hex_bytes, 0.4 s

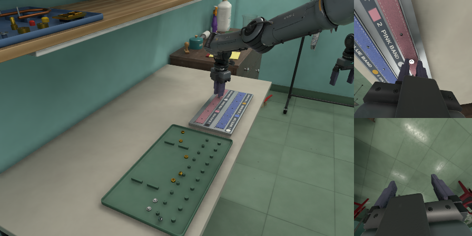R 840 551 1254, 0 100 0, 97 0 23, 94. L 205 580 1192, -1 100 1, -56 -1 83, 21. Base. Camera 627, 0 52 85, 100 1 0

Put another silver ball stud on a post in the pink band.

8008008008008008000007FD7F686F800800800C69800800800
